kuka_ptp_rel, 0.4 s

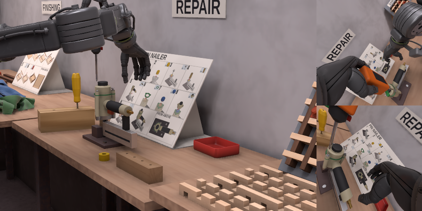R joints 109 63 -100 115 84 -59 28, 513 -204 219, 0 0 -100, 89 46 0, 52, tips 13 7 105, 18 72 106, 3 72 105, -10 72 102, -23 73 92. L joints 147 10 -114 94 116 -58 55, 463 -75 379, -1 1 -100, -92 39 1, 36, tips 11 -14 104, 18 -62 105, 4 -62 105, -10 -63 102, -23 -57 92. Torso joints 648. Base. Camera -239 -1509 422, 53 82 -19, 84 -54 0

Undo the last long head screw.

L: PTP_REL {A1 -0.45, A2 -0.04, A3 -0.65, A4 1.09, A5 -1.01, A6 1.19, A7 1.05}
L: GRIP(20.5)
